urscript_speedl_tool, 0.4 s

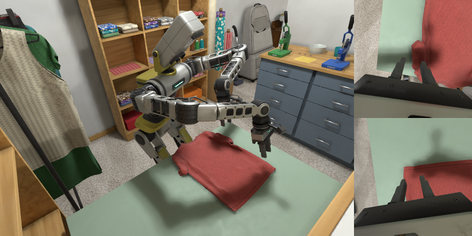R 342 632 615, 23 95 -21, -67 0 -74, 35. L 219 636 851, 13 98 -17, -79 0 -61, 40. Base. Camera 1523, -4 57 82, 100 7 0

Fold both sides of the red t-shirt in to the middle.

speedl(in_tool([0.030, -0.033, 0.117, 0.00, 0.00, 0.22]), a=5) # right
rq_move(174) # right
speedl(in_tool([-0.040, 0.028, 0.087, 0.00, -0.01, -0.05]), a=5) # left
rq_move(162) # left
set_base([0.000, 0.000, 0.000])
